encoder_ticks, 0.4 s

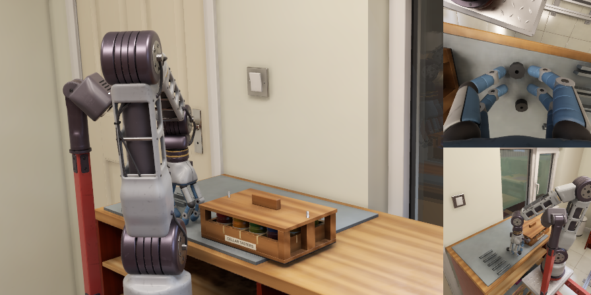R joints -45 -15 140 0 54 -63, 504 184 29, 0 0 -100, -31 95 0, 36, tips 18 -26 146, 18 26 146, -18 26 146, -18 -26 146. Torso joints 246. Base. Camera -418 -1314 601, 56 80 -22, 81 -58 -5
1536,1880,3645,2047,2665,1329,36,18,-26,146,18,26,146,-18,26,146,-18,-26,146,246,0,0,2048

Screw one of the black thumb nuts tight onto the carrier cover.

1536,1882,3649,2047,2659,1329,10,18,-13,144,18,8,142,-18,8,142,-18,-9,142,246,0,0,2048
